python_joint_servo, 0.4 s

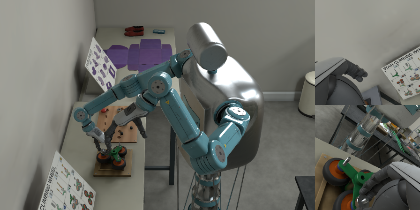R joints 64 19 -71 34 97 -95 -126, 473 -219 80, 0 -2 -100, -73 68 -1, 22, tips 14 27 124, 24 64 126, 7 64 126. L joints 105 50 -47 91 74 -113 32, 464 329 592, 0 0 -100, -100 0 0, 96, tips 15 12 123, 21 -106 124, 4 -106 125. Torso joints 456. Base. Camera 668 1327 1437, -24 -78 -58, -96 29 0
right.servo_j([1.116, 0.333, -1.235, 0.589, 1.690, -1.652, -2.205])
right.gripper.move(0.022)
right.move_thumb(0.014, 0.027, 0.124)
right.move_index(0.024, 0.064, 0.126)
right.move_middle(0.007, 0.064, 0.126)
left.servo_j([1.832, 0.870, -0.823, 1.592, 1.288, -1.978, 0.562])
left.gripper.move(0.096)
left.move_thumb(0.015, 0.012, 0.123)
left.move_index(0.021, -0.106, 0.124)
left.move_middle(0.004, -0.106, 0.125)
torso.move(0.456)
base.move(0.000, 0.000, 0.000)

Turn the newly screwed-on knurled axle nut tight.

right.servo_j([0.877, 0.690, -1.064, 1.210, 1.689, -1.144, -1.308])
right.gripper.move(0.004)
right.move_thumb(0.017, 0.049, 0.118)
right.move_index(0.022, 0.054, 0.122)
right.move_middle(0.006, 0.055, 0.122)
left.servo_j([1.833, 0.869, -0.823, 1.591, 1.288, -1.979, 0.562])
